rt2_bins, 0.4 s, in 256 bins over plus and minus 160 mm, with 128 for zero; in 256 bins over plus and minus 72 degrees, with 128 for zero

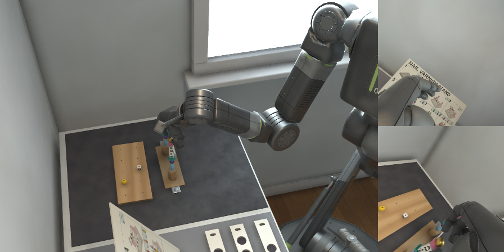R 383 -434 158, 1 1 -100, -12 -99 -1, 16, tips 17 25 106, 17 69 108, 7 43 74, -10 40 64, -21 39 59. L 511 106 386, -5 -98 -17, -100 5 1, 96, tips 15 12 123, 21 -106 124, 4 -106 125, -13 -107 122, -28 -104 102. Base. Camera 944 234 1088, -48 -51 -71, -73 69 0

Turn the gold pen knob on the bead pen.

0 129 130 128 127 129 90 212 128 128 128 128 128 128 128 128 128 128 128 128 128 128 128 129 129 128 128 128 128 0 128 128 128 128 128 128 128 128 128 128 128 128 128 128 128 128 128 128
